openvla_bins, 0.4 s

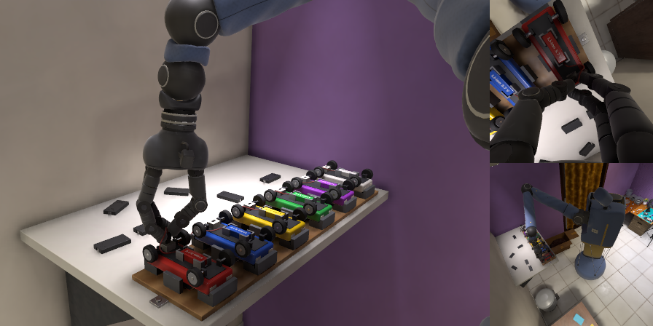R -132 115 748, -11 98 19, -94 -4 -33, 0, tips 0 -5 174, 15 18 179, -15 3 175. Base. Camera 1231, 3 -95 -31

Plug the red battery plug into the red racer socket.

129 130 131 122 126 134 0 128 128 128 128 128 128 128 128 128 128 128 128
